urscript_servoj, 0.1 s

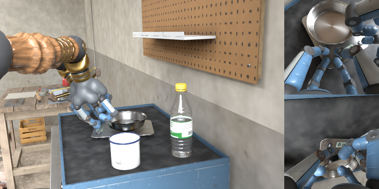R joints 20 80 -92 90 70 -73 30, 760 73 1014, 23 20 -95, 71 63 31, 15, tips 0 0 179, 34 0 132, 0 34 132, -34 0 132. L joints -43 81 103 103 -41 -91 26, 793 179 1002, 45 -42 -79, -9 -90 43, 24, tips 0 22 178, 23 0 179, 1 -21 178, -20 0 178. Torso joints 414. Camera 644 -914 1333, 27 94 -22, 96 -28 -4
servoj([0.3500, 1.3891, -1.6040, 1.5714, 1.2257, -1.2681, 0.5297]) # right
rq_move(235) # right
set_thumb([0.000, 0.000, 0.179]) # right
set_index([0.034, 0.000, 0.132]) # right
set_middle([0.000, 0.034, 0.132]) # right
set_ring([-0.034, 0.000, 0.132]) # right
servoj([-0.7572, 1.4154, 1.8017, 1.7972, -0.7142, -1.5834, 0.4580]) # left
rq_move(224) # left
set_thumb([0.000, 0.022, 0.178]) # left
set_index([0.023, 0.000, 0.179]) # left
set_middle([0.001, -0.021, 0.178]) # left
set_ring([-0.020, 0.000, 0.178]) # left
set_torso([0.414])

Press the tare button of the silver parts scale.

servoj([0.3500, 1.3858, -1.6128, 1.5697, 1.2224, -1.2596, 0.5311]) # right
rq_move(236) # right
set_index([0.033, 0.000, 0.132]) # right
set_middle([0.000, 0.035, 0.133]) # right
set_ring([-0.033, 0.000, 0.132]) # right
servoj([-0.7548, 1.4102, 1.8095, 1.7909, -0.7102, -1.5791, 0.4574]) # left
rq_move(210) # left
set_index([0.023, 0.000, 0.178]) # left
set_middle([-0.004, -0.031, 0.182]) # left
set_ring([-0.031, -0.004, 0.182]) # left
